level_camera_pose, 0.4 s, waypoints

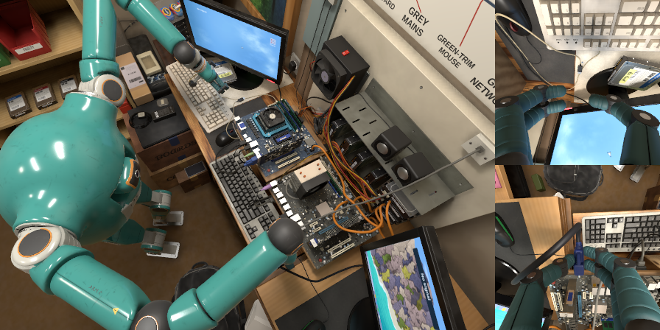R 107 780 83, 8 100 -3, -46 7 88, 9, tips 0 -11 144, 12 15 147, -12 15 147. L -91 854 758, 47 86 20, -46 5 88, 30, tips 0 24 130, 12 -23 131, -12 -23 131. Base. Camera 1776, 2 91 42, 100 -2 0
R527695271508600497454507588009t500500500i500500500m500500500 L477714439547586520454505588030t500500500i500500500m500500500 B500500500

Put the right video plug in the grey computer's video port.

R536695271509600496454507588000t500519490i500482492m500481492 L477713439547586519454505588030
